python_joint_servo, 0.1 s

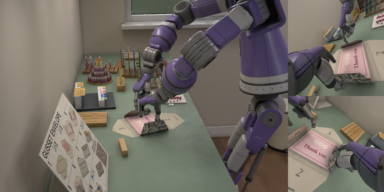R joints 87 19 -119 78 76 -33 36, 445 -6 62, -32 -4 -95, 77 58 -29, 0, tips 33 78 94, 29 110 121, 5 40 64, -10 38 59. L joints 76 59 -116 109 -8 -29 90, 398 187 71, 11 -7 -99, -88 45 -13, 46, tips 15 -5 124, 15 -89 125, 6 -44 74, -10 -40 66. Torso joints 520. Base. Camera 104 1533 730, 21 -90 -37, -97 -22 -1
right.servo_j([1.524, 0.333, -2.069, 1.360, 1.324, -0.582, 0.636])
right.gripper.move(0.000)
right.move_thumb(0.033, 0.078, 0.094)
right.move_index(0.029, 0.110, 0.121)
right.move_middle(0.005, 0.040, 0.064)
right.move_ring(-0.010, 0.038, 0.059)
left.servo_j([1.334, 1.033, -2.030, 1.904, -0.134, -0.504, 1.563])
left.gripper.move(0.046)
left.move_thumb(0.015, -0.005, 0.124)
left.move_index(0.015, -0.089, 0.125)
left.move_middle(0.006, -0.044, 0.074)
left.move_ring(-0.010, -0.040, 0.066)
torso.move(0.520)
base.move(0.000, 0.000, 0.000)

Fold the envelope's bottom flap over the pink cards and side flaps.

right.servo_j([1.500, 0.342, -2.064, 1.403, 1.186, -0.564, 0.825])
right.move_thumb(0.033, 0.078, 0.095)
left.servo_j([1.245, 1.037, -1.916, 1.757, -0.357, -0.187, 1.567])
left.move_middle(0.006, -0.044, 0.075)
torso.move(0.519)
